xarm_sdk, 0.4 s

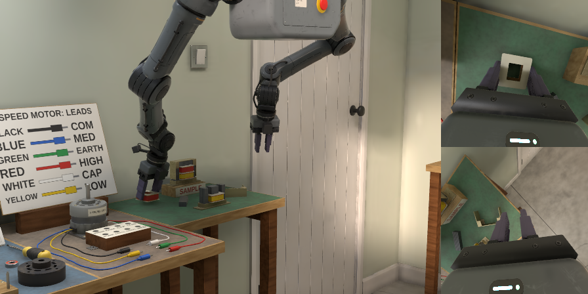R 339 -315 168, 28 -19 -94, -57 -82 0, 26. L 513 77 34, 35 1 -94, 3 -100 0, 56. Base. Camera -1145 1439 507, 69 -71 -14, -72 -69 0
right.set_servo_cartesian([338.6, -314.7, 168.1, -180.0, -19.7, -34.5])
right.set_gripper_position(236)
left.set_servo_cartesian([513.0, 76.7, 34.3, -179.8, -20.6, 1.6])
left.set_gripper_position(504)
base.move(0.0, 0.0, 0.0)

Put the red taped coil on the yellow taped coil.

right.set_servo_cartesian([339.2, -314.1, 168.3, -179.9, -19.7, -34.5])
left.set_servo_cartesian([483.8, 53.6, 65.9, -179.9, -20.8, -14.0])
left.set_gripper_position(416)
base.move(-0.1, 0.2, 0.0)
